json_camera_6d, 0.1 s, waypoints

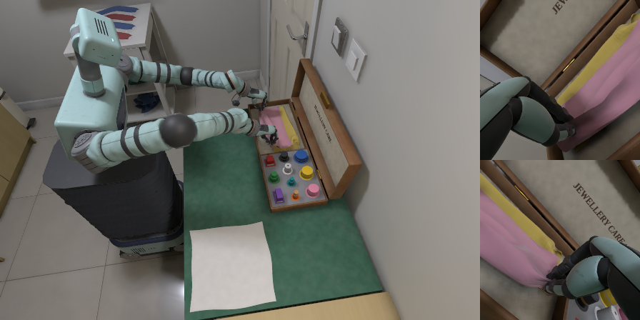R 124 -75 1089, 26 55 79, 96 -26 -14, 0, tips 12 31 106, 18 41 105, 4 41 106. L 100 -232 1209, 27 56 79, -96 26 14, 0, tips 12 -27 104, 17 -37 104, 4 -39 105. Base. Camera 883, -7 -60 -80
{"right": {"position": [0.124, -0.075, 1.089], "rotation": [-0.128, -0.791, 0.599, 0.956, -0.259, -0.138], "gripper": 0.000, "thumb": [0.012, 0.031, 0.106], "index": [0.018, 0.041, 0.105], "middle": [0.004, 0.041, 0.106]}, "left": {"position": [0.100, -0.232, 1.209], "rotation": [0.125, 0.788, -0.603, -0.956, 0.258, 0.139], "gripper": 0.000, "thumb": [0.012, -0.027, 0.104], "index": [0.017, -0.037, 0.104], "middle": [0.004, -0.039, 0.105]}, "base": [0.000, 0.000, 0.000]}

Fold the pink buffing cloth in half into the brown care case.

{"right": {"position": [0.112, -0.066, 1.097], "rotation": [-0.129, -0.791, 0.598, 0.975, -0.210, -0.068], "gripper": 0.000, "thumb": [0.014, 0.047, 0.100], "index": [0.017, 0.032, 0.101], "middle": [0.004, 0.036, 0.104]}, "left": {"position": [0.090, -0.224, 1.218], "rotation": [0.125, 0.790, -0.600, -0.976, 0.207, 0.069], "gripper": 0.000, "thumb": [0.014, -0.041, 0.100], "index": [0.016, -0.030, 0.101], "middle": [0.004, -0.036, 0.103]}, "base": [0.000, 0.000, 0.000]}
